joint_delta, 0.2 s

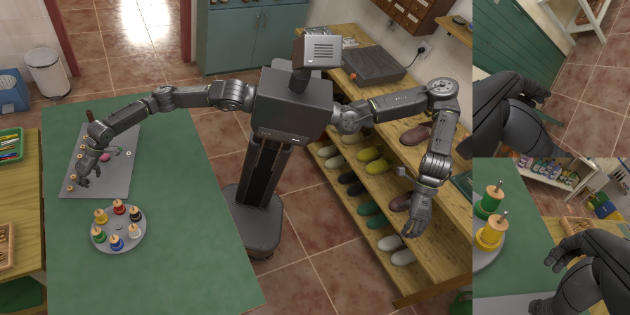R joints -26 62 39 80 67 -55 -4, 386 -673 129, 5 -1 -100, 92 -39 5, 42, tips 12 12 105, 20 66 105, 5 66 105, -9 34 55, -18 33 50. L joints 32 122 -31 126 101 -43 23, 393 410 333, 0 0 -100, -100 0 0, 81, tips 13 10 103, 18 -89 104, 3 -90 105, -11 -90 102, -24 -88 86. Torso joints 815. Base. Camera 920 -145 1156, -61 -1 -79, -18 98 12

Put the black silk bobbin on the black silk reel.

R536506479356544529394501t500500500i500500500m500500500r500500500l499500499 L499500501500499500501500 B500500500
